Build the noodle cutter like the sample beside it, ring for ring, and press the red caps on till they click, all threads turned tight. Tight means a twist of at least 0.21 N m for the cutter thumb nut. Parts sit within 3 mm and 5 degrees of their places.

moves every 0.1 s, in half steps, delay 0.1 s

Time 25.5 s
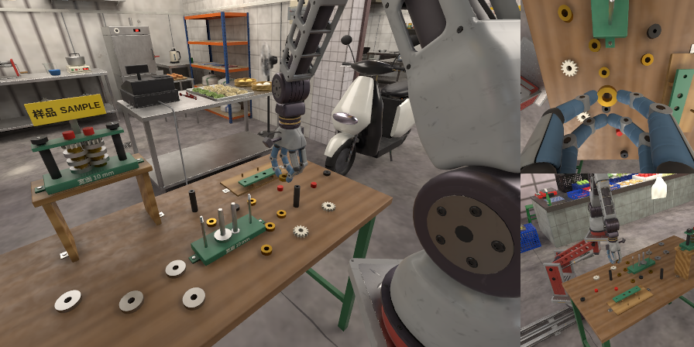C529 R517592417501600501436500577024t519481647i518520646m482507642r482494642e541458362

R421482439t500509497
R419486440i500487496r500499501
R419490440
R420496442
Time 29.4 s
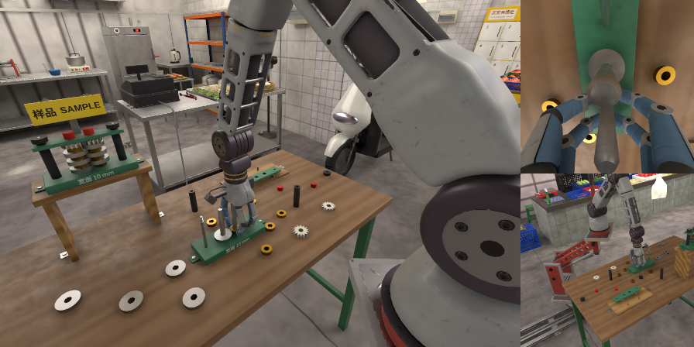C529 R483618391501600500436500577029t519478647i518523647m482511643r482489643e511471360

Rt500491500i500509500m500516502r500484502
Rm500515502r500485502
Ri500503499
Rm500505501r500495501
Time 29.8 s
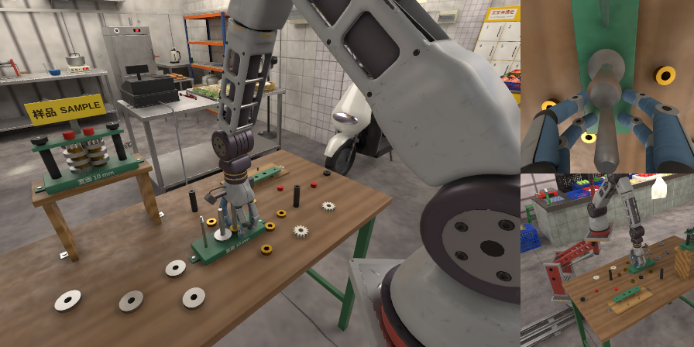C529 R483618391501600500436500577045t519470647i518531647m482525646r482475646e511471360

R500498500
R500486500
R500466500m500501500r500499500
R500436500t500501500i500500501
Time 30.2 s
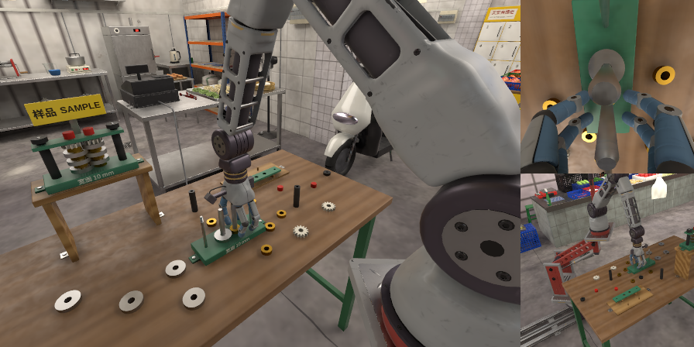C529 R483617391501600500436500577047t519469647i518531646m482530647r482470647e512470360

R500412500
R499404498
R495412494
R482434469
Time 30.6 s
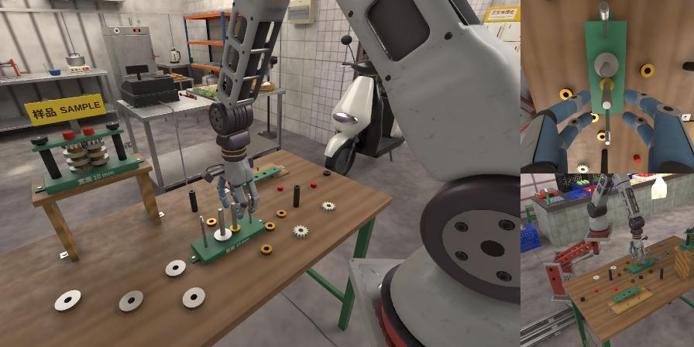C529 R483603391500600501436500577046t519469647i518531647m482531647r482469647e520460351

R467458442
R454478420
R448490409
R445502404
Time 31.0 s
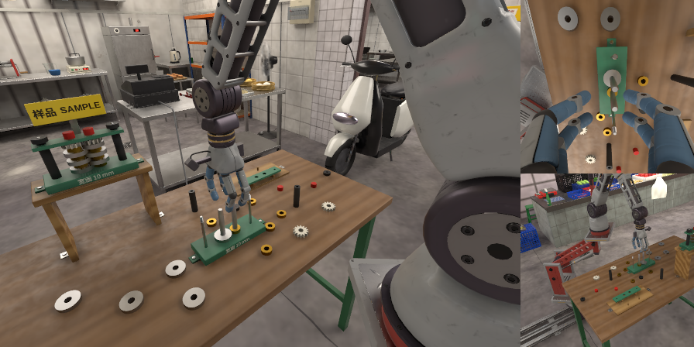C529 R477590379501600501436500577046t519469647i518531647m482531647r482469647e521454340

R446510403
R447518405
R446522406
R447528407
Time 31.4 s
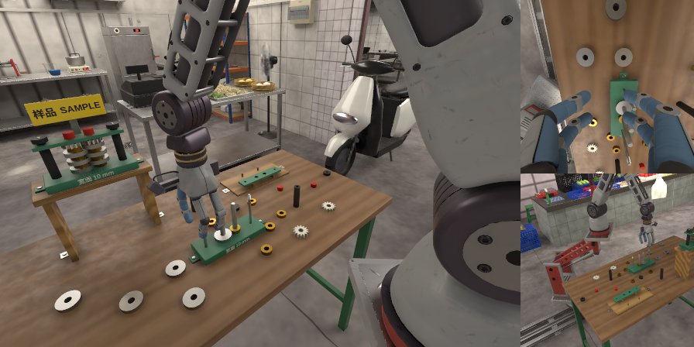C529 R465591358501600501436500577046t519469647i518531647m482531647r482469647e514453330

R447532407
R448536409
R449538411
R450542412
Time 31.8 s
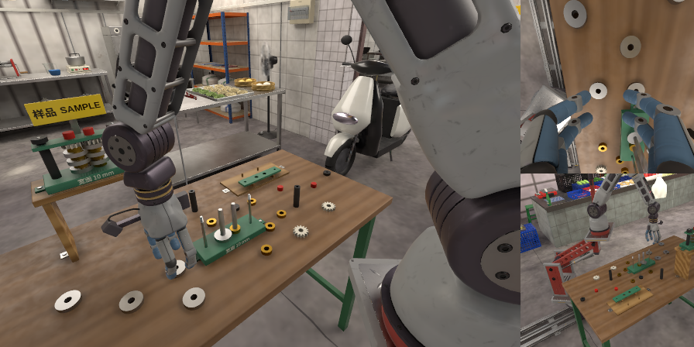C529 R454598338501600501436500577046t519469647i518531647m482531647r482469647e504458322

R450546412
R450548412
R453548416
R456548423
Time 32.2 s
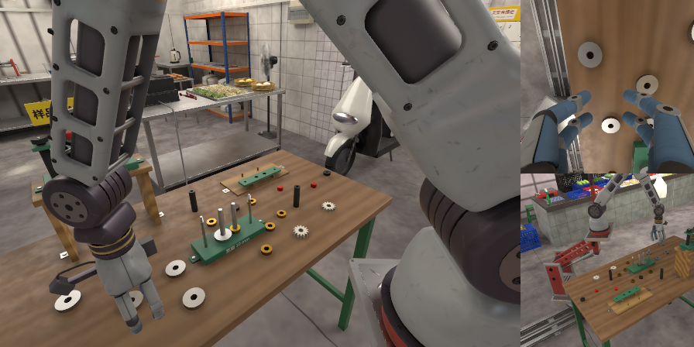C529 R443608319501600501436500577046t519469647i518531647m482531647r482469647e492466312

R463544433
R474532452
R484518472
R492508489
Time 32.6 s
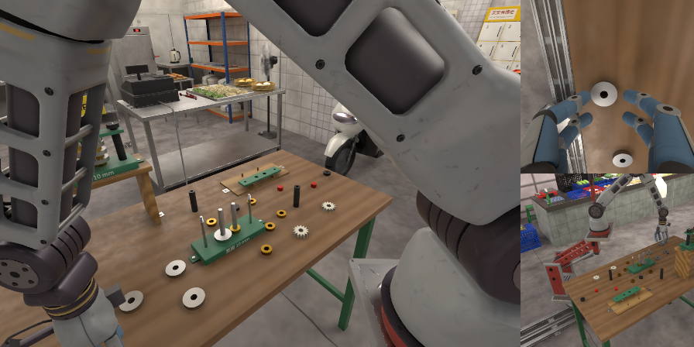C529 R435617304501600501436500577046t519469647i518531647m482531647r482469647e483474304

R498504497
R500500500
hold
hold
R502518499
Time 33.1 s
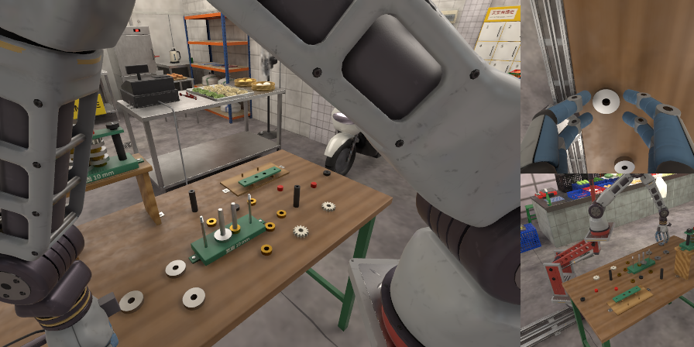C529 R434618303501600500436500577046t519469647i518531647m482531647r482469647e483475303

R504534499
R504532499
R502520499
R500512500
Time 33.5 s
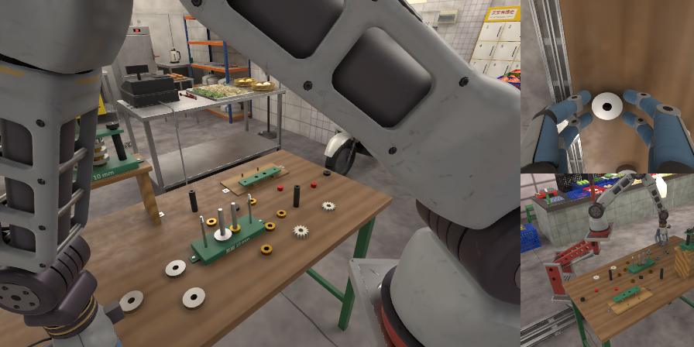C529 R434623303501600500436500577046t519469647i518531647m482531647r482469647e480478303

R500506500
hold
hold
R500504500i500501500
R500502500t500500499
hold
Rm500501500
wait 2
Rt500502500i500497500m500497500r500503500
Rt500506501i500494500m500493500r500507500
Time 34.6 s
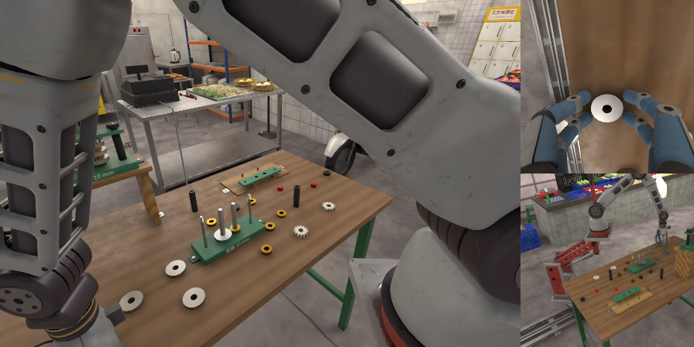C529 R434624303501600500436500577045t519469646i518531646m482531647r482469647e480479303

Rt500509501i500490500m500490500r500510500
Rt500504500i500496500m500497500r500503500
Rt500503498i500493498m500493498r500508498
Rt500508496i500486495m500483494r500517494
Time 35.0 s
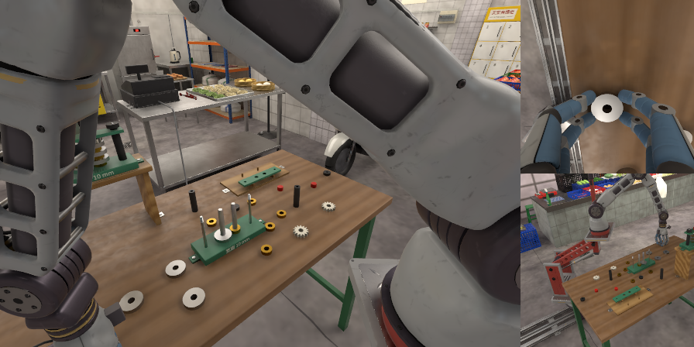C529 R434624303501600500436500577032t519476647i518524646m482525647r482474647e480479303

Rt500514495i500478492m500475491r500525491
Rm500478491
R501492502i500482493m500479492r500524491
R504480505
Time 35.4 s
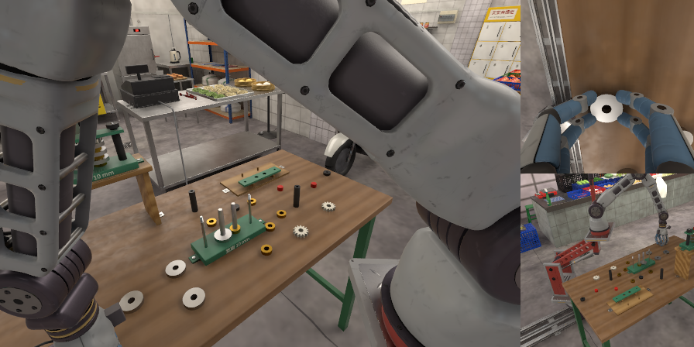C529 R434624303501600500436500577026t519479645i518520645m482522645r482476646e479479303

R510460520t499507498i500490497m500487496r500517495
R520442540
R531432559i500488496m500485495r500518494
R539436570t500510497i500485495m500482494r500520493
